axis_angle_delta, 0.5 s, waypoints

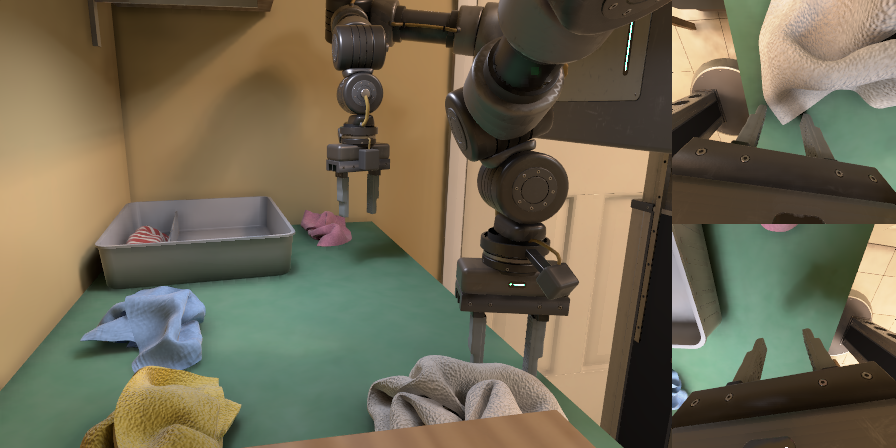R 430 -204 112, 0 0 -100, -93 -36 0, 51. L 348 211 14, 0 0 -100, 97 -26 0, 48. Base. Camera 617 674 301, -16 -96 -24, -99 16 0

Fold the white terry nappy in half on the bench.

left position: 0.0 0.0 -0.5
base: 0.0 0.0 0.0
